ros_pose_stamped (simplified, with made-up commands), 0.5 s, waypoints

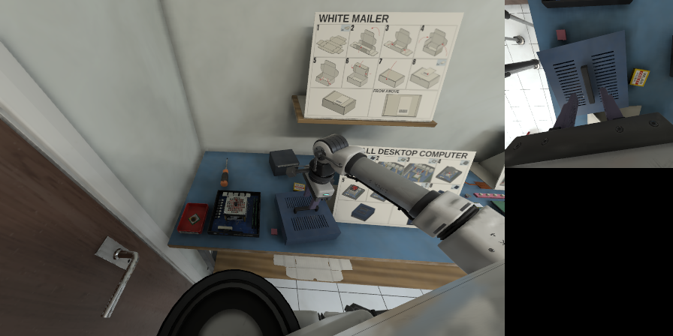R 513 -309 129, 0 -1 -100, 99 -16 0, 41. Base. Head -16 45. Camera 248 -23 620, 68 -20 -71, -28 -96 0
pose: {position: {x: 0.5131, y: -0.3089, z: 0.1293}, orientation: {x: 0.761, y: 0.649, z: -0.004, w: 0.002}}
gripper: {position: 0.0409}
base: {forward: 0.0000, left: 0.0000, turn_left: 0.000}
head: {pan: -0.287, tilt: 0.785}

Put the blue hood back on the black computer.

pose: {position: {x: 0.5133, y: -0.3096, z: 0.0731}, orientation: {x: 0.761, y: 0.648, z: -0.005, w: 0.003}}
head: {pan: -0.285, tilt: 0.785}
